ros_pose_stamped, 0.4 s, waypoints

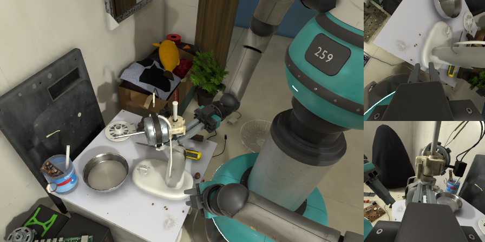R 217 -211 211, 94 32 -7, 32 -95 0, 8. L 238 -75 106, 12 -56 -82, -13 -83 54, 20. Camera 431 223 752, -32 -64 -70, -92 40 6
right_pose: {position: {x: 0.2172, y: -0.2108, z: 0.2106}, orientation: {x: -0.723, y: -0.119, z: -0.672, w: 0.113}}
right_gripper: {position: 0.0079}
left_pose: {position: {x: 0.2382, y: -0.0746, z: 0.1064}, orientation: {x: 0.954, y: -0.046, z: 0.077, w: 0.288}}
left_gripper: {position: 0.0197}

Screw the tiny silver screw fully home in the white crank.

right_pose: {position: {x: 0.2173, y: -0.2112, z: 0.2105}, orientation: {x: -0.699, y: -0.207, z: -0.656, w: 0.197}}
right_gripper: {position: 0.0000}
left_pose: {position: {x: 0.2380, y: -0.0750, z: 0.1068}, orientation: {x: 0.955, y: -0.046, z: 0.075, w: 0.284}}
